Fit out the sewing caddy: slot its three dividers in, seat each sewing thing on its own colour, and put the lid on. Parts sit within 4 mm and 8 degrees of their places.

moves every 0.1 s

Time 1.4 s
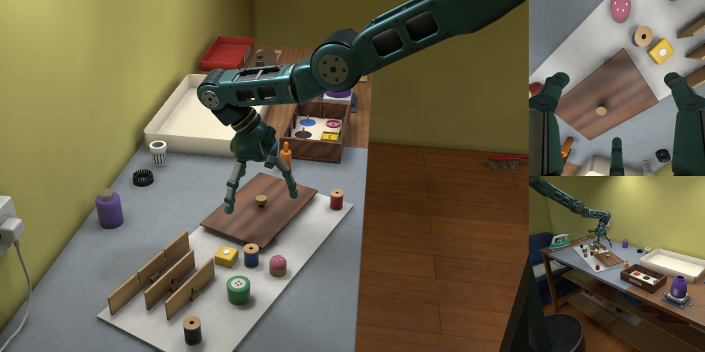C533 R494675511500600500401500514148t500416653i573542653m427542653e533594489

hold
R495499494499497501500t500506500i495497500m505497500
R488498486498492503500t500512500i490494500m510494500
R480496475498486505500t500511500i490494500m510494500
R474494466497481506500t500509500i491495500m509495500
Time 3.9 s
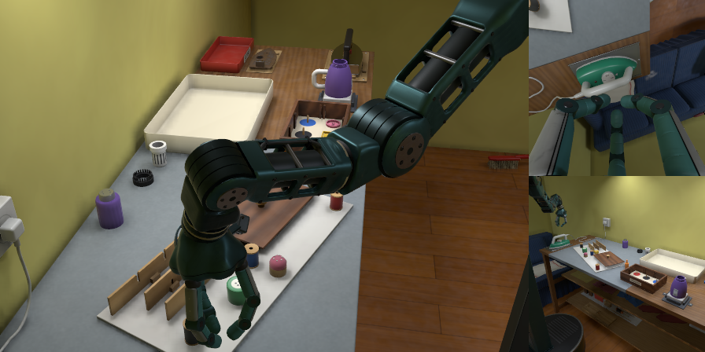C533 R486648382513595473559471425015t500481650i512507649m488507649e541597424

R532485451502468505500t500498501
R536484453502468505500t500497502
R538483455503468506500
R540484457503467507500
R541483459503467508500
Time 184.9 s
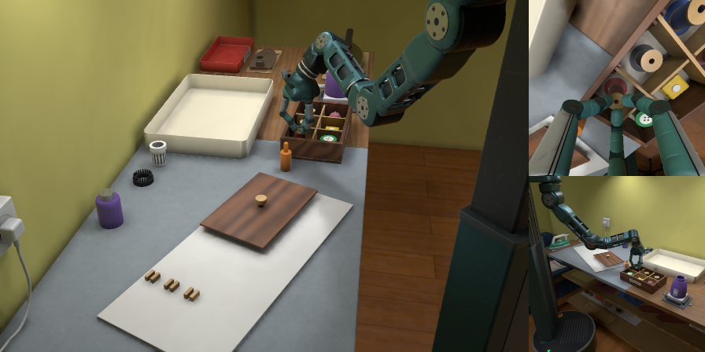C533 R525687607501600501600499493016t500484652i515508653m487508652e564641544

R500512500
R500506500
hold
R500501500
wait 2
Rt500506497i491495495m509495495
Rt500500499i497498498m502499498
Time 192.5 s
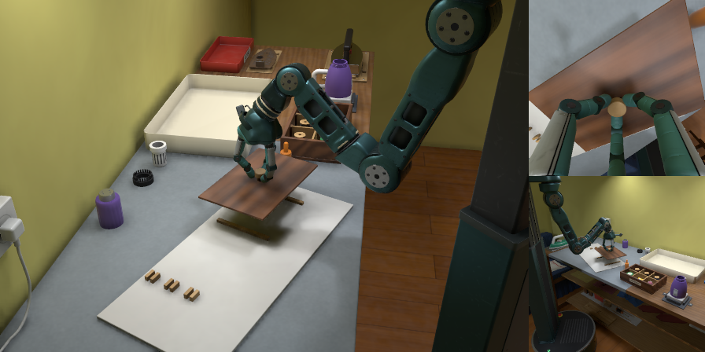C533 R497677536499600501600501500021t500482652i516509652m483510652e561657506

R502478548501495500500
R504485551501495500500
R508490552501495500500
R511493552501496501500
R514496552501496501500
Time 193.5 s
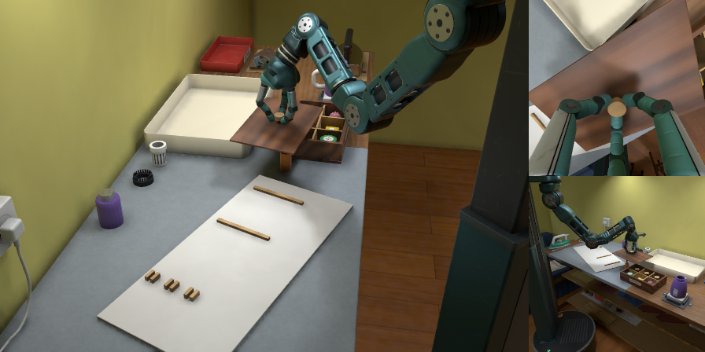C533 R510669591497600503598502518021t500482652i516509652m483510652e558641540

R530499545501496501500
R532499543501496501500
R534500541502496501500
R535502539502496500500
R534506536501496500500
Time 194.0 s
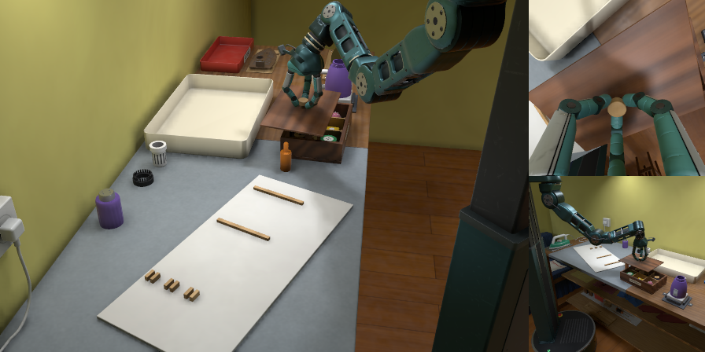C533 R528670615496600504597503525021t500482652i516509652m483510652e566630555

R531511531501497501500
R522516520501498501500
R512516510
R505509503
R501502500
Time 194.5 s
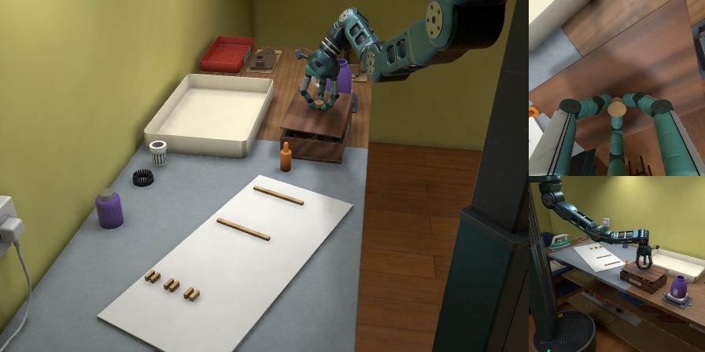C533 R538678625494600505596504529021t500482652i516509652m483510652e571622562

hold
hold
R500502499500499499500
R500506498
R500506498500499500500
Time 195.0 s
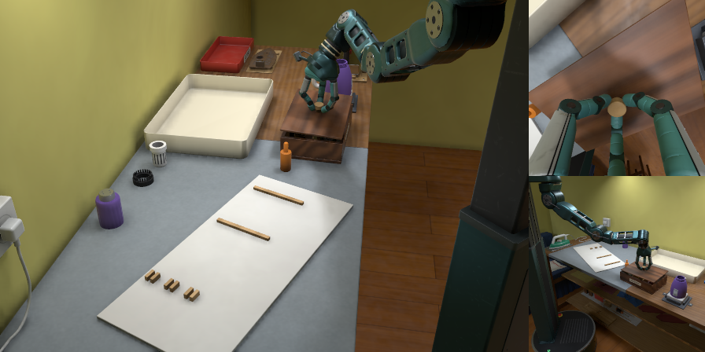C533 R538679624495600505596503529021t500482652i516509652m483510652e570623562

R500505499
R502502497
R503500495
R502501496499500499500
R500502499498500498500
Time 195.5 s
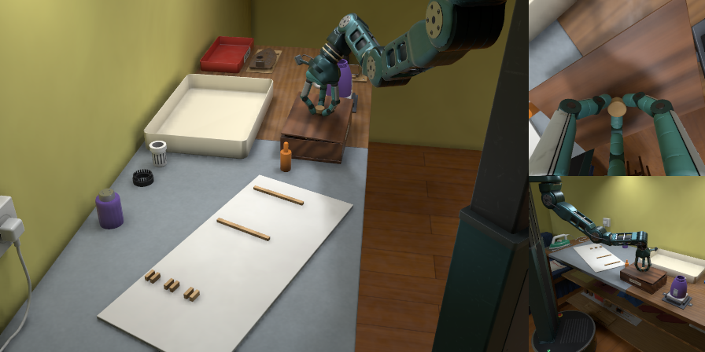C533 R539681623495600505595503530021t500482652i516509652m483510652e571624561

R499504499497500497500
R499504499497500498500
R499503500497500498500
R499502500498500498500
R499501500t500521488m527483480
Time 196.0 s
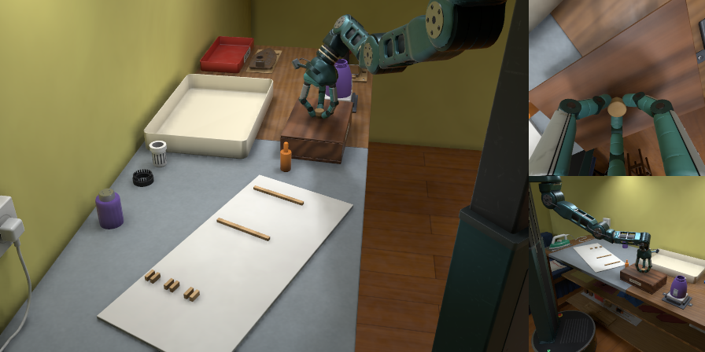C533 R539683624499600500596501530021t500482652i516509652m483510652e569618565

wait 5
R500501499
hold
Rt500521489m527483481
hold
hold
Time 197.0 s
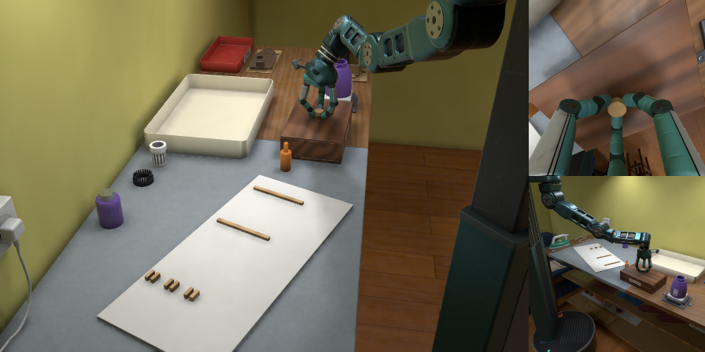C533 R538684624500600500595500530021t500482652i516509652m483510652e569618565

R500499500m527483481
Rm527483481
Rm527483481
Rm527483481
R500499500m527483481
Rm527483481
Rm527483481
Rm527483481
R500500500t500515493i480488488m520487488
Rt500505498i494496497m506496497
R500501500t500499500i501500500m499500500
Rt500499500
Rt500498500i501501500m499501500
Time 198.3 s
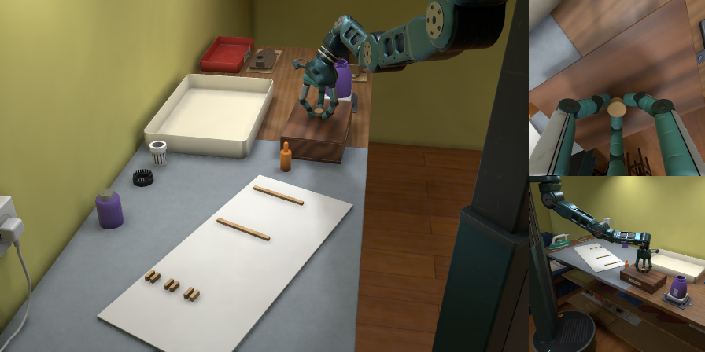C533 R538684624500600500595500530025t500480652i518510653m481511652e569618565

Rt500498500i502501500m499501500
Rt500494500i506503500m495503500
Rt500488500i511506500m490506500
Rt500484500i514508500m486508500
Rt500483500i515509500m485509500
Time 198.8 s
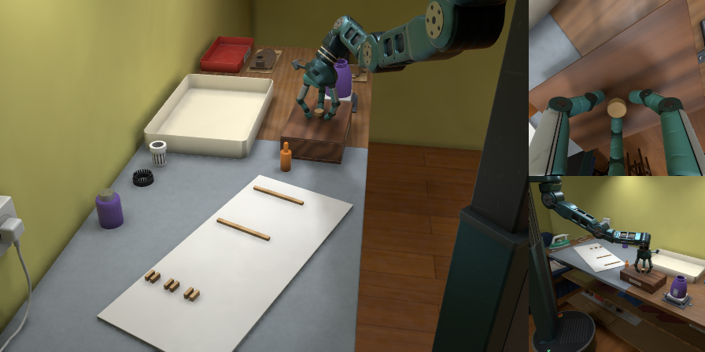C533 R538684624500600500595500530043t500470652i526515653m474515653e569618565

Rt500487500i512507500m488507500
Rt500492500
hold
hold
R500498500
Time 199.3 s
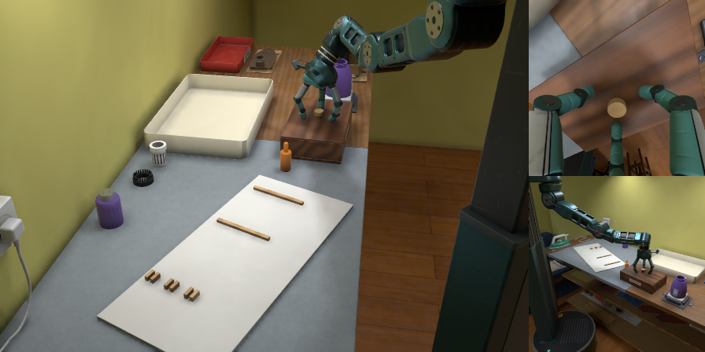C533 R538684624500600500595500530075t500454652i539523653m460523653e569618565

R500491500
R500483499
R500473499
R501466497
R502460494
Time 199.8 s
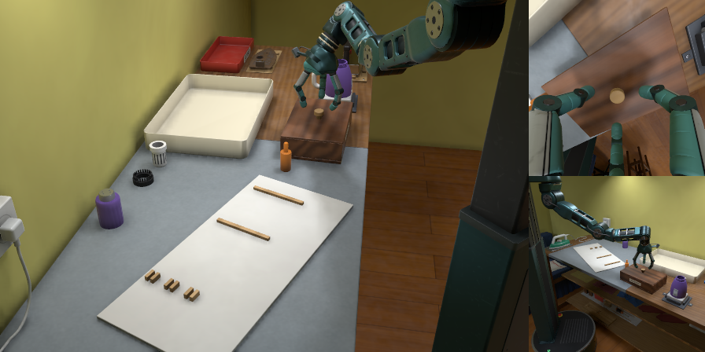C533 R539673623500600500595500530075t500454652i540523653m460523653e569619564

R503458491500501500500
R504461487502503502500
R505468485503504503500
R504478487504505504500
R500486492504505505500
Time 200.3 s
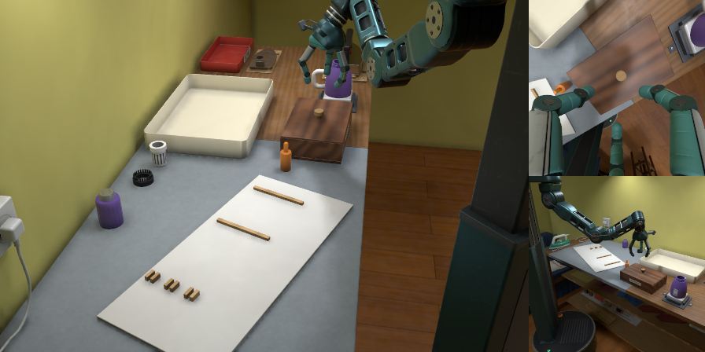C533 R541654617496600506597503524075t500454652i540523653m460523653e571626560

R495492499
R492496505
hold
R498500501
hold
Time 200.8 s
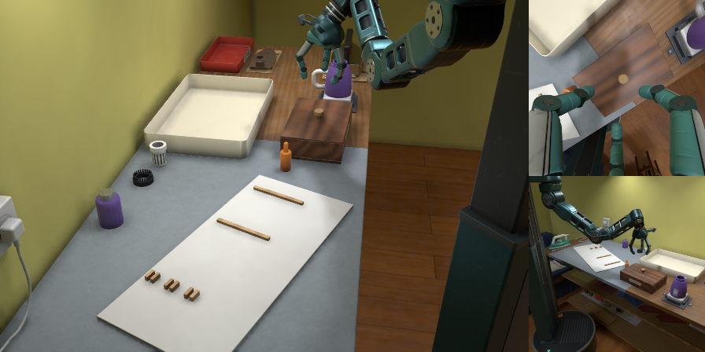C533 R538652617493599507597505522075t500454652i540523653m460523653e571626560

hold
R500500500
hold
hold
hold
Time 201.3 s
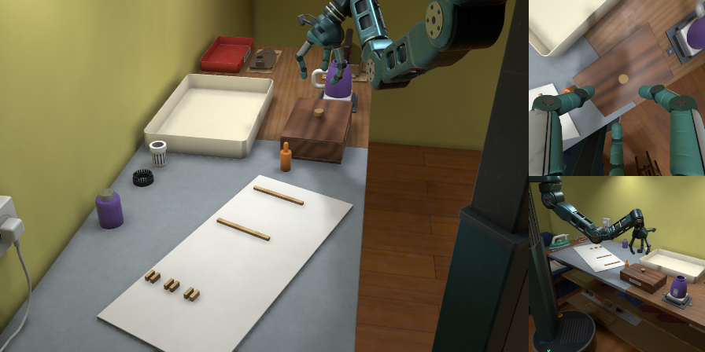C533 R538652617493599507597505522075t500454652i540523653m460523653e571626560

hold
hold
hold
hold
hold
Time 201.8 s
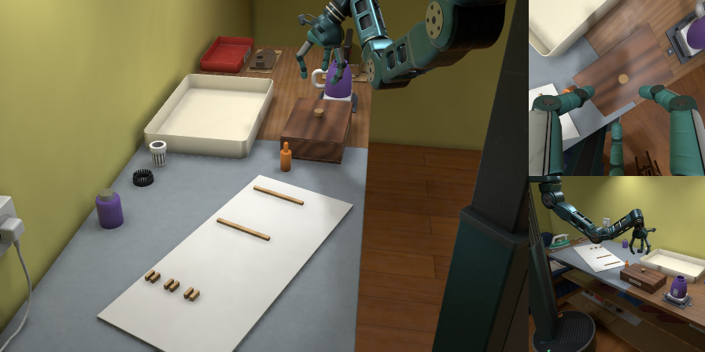C533 R538652617493599507597505522075t500454652i540523653m460523653e571626560

hold
hold
hold
hold
hold
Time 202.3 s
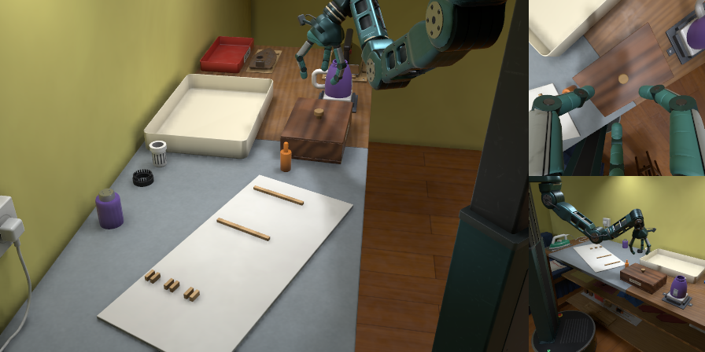C533 R538652617493599507597505522075t500454652i540523653m460523653e571626560

done
